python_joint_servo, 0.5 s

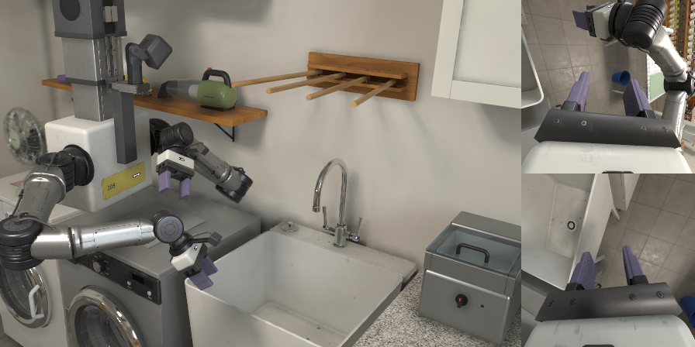R joints 82 59 -85 109 -107 58 -143, 575 -260 1057, 48 28 -83, 33 -94 -13, 44. L joints 70 -3 -52 116 -130 96 -103, 407 -157 1226, 38 -65 -66, -42 -76 50, 55. Torso joints 533. Base. Camera 1208 -1231 1766, -42 84 -35, 89 45 2
right.servo_j([1.431, 1.026, -1.476, 1.903, -1.875, 1.018, -2.500])
right.gripper.move(0.044)
left.servo_j([1.220, -0.051, -0.914, 2.028, -2.271, 1.670, -1.803])
left.gripper.move(0.055)
torso.move(0.533)
base.move(0.000, 0.000, 0.000)

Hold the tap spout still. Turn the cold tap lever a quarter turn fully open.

right.servo_j([1.430, 1.025, -1.476, 1.904, -1.877, 1.018, -2.497])
left.servo_j([1.220, -0.050, -0.914, 2.029, -2.269, 1.671, -1.803])
base.move(0.069, -0.011, 0.259)
